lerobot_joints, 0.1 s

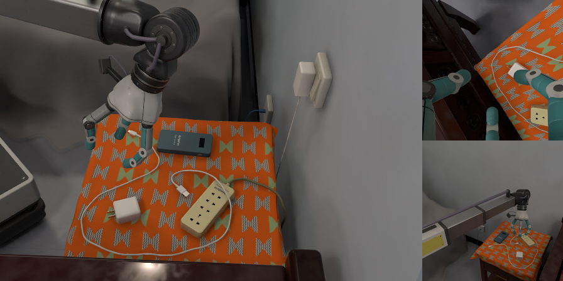R joints -27 187 204 -18 -111 -42, 745 275 780, -18 -42 -89, 37 81 -46, 66, tips 0 -41 147, 35 20 147, -35 20 147. Torso joints 519. Camera 1221 9 1382, -45 50 -74, 69 72 6
{"j1.pos": -27.0, "j2.pos": 186.7, "j3.pos": 203.7, "j4.pos": -18.1, "j5.pos": -110.5, "j6.pos": -42.0, "grip.pos": 46, "thumb_x.pos": 0.0, "thumb_y.pos": -41.4, "thumb_z.pos": 147.0, "index_x.pos": 35.1, "index_y.pos": 20.2, "index_z.pos": 147.0, "middle_x.pos": -35.4, "middle_y.pos": 20.1, "middle_z.pos": 146.7, "t1.pos": 519.0}

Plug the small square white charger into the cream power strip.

{"j1.pos": -27.0, "j2.pos": 186.7, "j3.pos": 203.7, "j4.pos": -18.1, "j5.pos": -110.5, "j6.pos": -42.1, "grip.pos": 46, "thumb_x.pos": 0.0, "thumb_y.pos": -41.4, "thumb_z.pos": 147.0, "index_x.pos": 35.4, "index_y.pos": 20.4, "index_z.pos": 147.1, "middle_x.pos": -35.3, "middle_y.pos": 20.9, "middle_z.pos": 147.1, "t1.pos": 491.2}
